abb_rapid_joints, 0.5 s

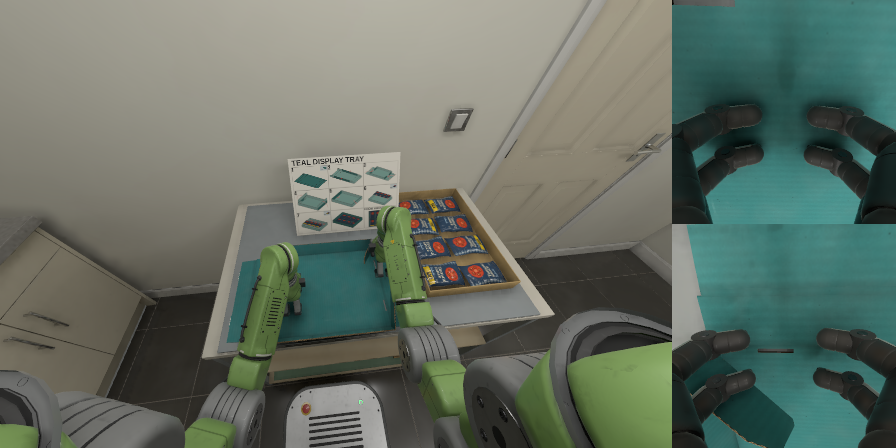R joints 0 -14 59 62 132 131 -48, 504 -201 33, 7 0 -100, -100 0 -7, 49, tips 19 -33 131, 18 32 131, -18 32 131, -18 -32 131. L joints -16 -21 46 86 124 143 -40, 410 102 9, 1 0 -100, 100 1 1, 32, tips 18 24 131, 18 -24 130, -18 -24 131, -18 25 131. Torso joints 743. Base. Camera 106 -8 737, 65 -6 -76, -9 -100 0
T_ROB_R: MoveAbsJ [0.4,-13.6,59.5,61.8,132.4,130.6,-48.1], vmax, fine, tool0;
T_ROB_R: g_MoveTo 48.8;
T_ROB_R: Set_thumb [18.8,-32.6,130.9];
T_ROB_R: Set_index [18.4,32.2,130.6];
T_ROB_R: Set_middle [-18.4,31.9,130.7];
T_ROB_R: Set_ring [-18.4,-32.2,130.6];
T_ROB_L: MoveAbsJ [-15.9,-20.7,45.6,86.0,123.7,143.3,-40.0], vmax, fine, tool0;
T_ROB_L: g_MoveTo 32.4;
T_ROB_L: Set_thumb [18.5,24.2,130.6];
T_ROB_L: Set_index [18.4,-24.2,130.4];
T_ROB_L: Set_middle [-18.4,-24.3,130.6];
T_ROB_L: Set_ring [-18.4,24.9,130.6];
Set_torso [743.4];
Set_base [0.0,0.0,0.0];

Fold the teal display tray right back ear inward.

T_ROB_R: MoveAbsJ [-4.8,-6.9,55.4,58.2,133.3,129.1,-42.1], vmax, fine, tool0;
T_ROB_R: g_MoveTo 48.5;
T_ROB_R: Set_thumb [18.9,-31.7,130.8];
T_ROB_R: Set_index [18.4,32.0,130.5];
T_ROB_R: Set_middle [-18.4,31.1,130.7];
T_ROB_R: Set_ring [-18.4,-31.7,130.5];
T_ROB_L: MoveAbsJ [-16.1,-20.3,43.4,86.6,125.4,140.9,-37.9], vmax, fine, tool0;
T_ROB_L: g_MoveTo 39.5;
T_ROB_L: Set_thumb [18.5,24.5,130.8];
T_ROB_L: Set_index [18.4,-30.6,135.5];
T_ROB_L: Set_middle [-18.4,-27.8,134.6];
T_ROB_L: Set_ring [-18.4,23.9,131.6];
Set_torso [742.6];
